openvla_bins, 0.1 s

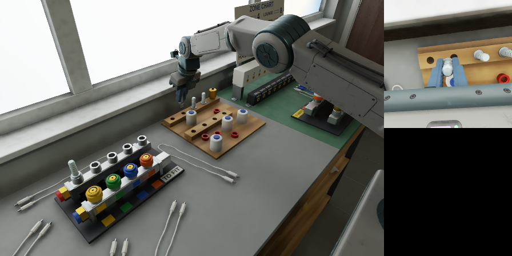R -44 -120 969, -20 66 73, 74 -39 55, 15. Base. Camera 571, 0 -82 -58

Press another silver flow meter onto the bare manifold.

118 125 108 129 125 125 0 128 128 128
